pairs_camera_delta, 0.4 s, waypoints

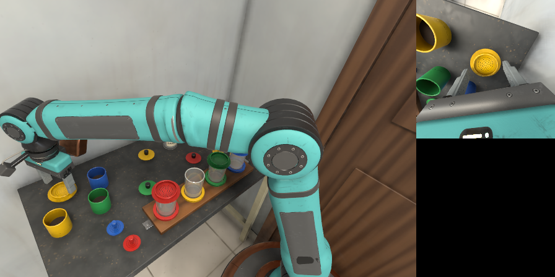R -429 130 661, -12 76 64, -94 -30 18, 74. Camera 613, 12 -76 -63

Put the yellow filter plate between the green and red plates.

position x=-3 y=+15 z=+13 rotation rx=+0.0 ry=+0.1 rz=-0.1
